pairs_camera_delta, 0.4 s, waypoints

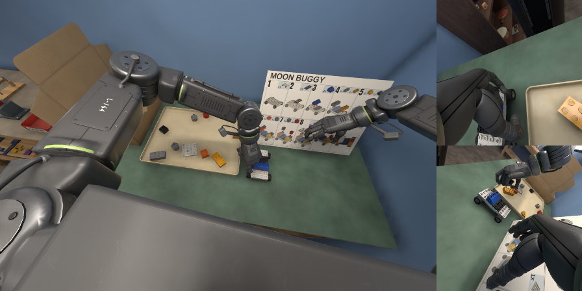R 374 -20 532, 1 52 86, -99 -10 7, 80, tips 13 -7 104, 18 85 106, 3 85 106, -11 86 102, -23 83 88. L 93 60 554, -10 33 94, -38 -88 27, 26, tips 13 -13 91, 13 -68 94, 5 -36 62, -8 -34 55, -18 -33 50. Camera 575, 0 -52 -86

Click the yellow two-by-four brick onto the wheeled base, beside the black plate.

R: position x=+0 y=+0 z=+0 rotation rx=+0.0 ry=+0.1 rz=+0.0 grip=+1 thumb thumb_x=+0 thumb_y=+0 thumb_z=+0 index index_x=+0 index_y=+1 index_z=+0 middle middle_x=+0 middle_y=+0 middle_z=+0 ring ring_x=+0 ring_y=+0 ring_z=+0 little little_x=+0 little_y=+2 little_z=-1 | L: position x=-59 y=-14 z=+19 rotation rx=-5.7 ry=-14.3 rz=-35.7 grip=-5 thumb thumb_x=+0 thumb_y=-3 thumb_z=-1 index index_x=+1 index_y=+6 index_z=-3 middle middle_x=+0 middle_y=+0 middle_z=+1 ring ring_x=-1 ring_y=+0 ring_z=+0 little little_x=+0 little_y=+0 little_z=-1
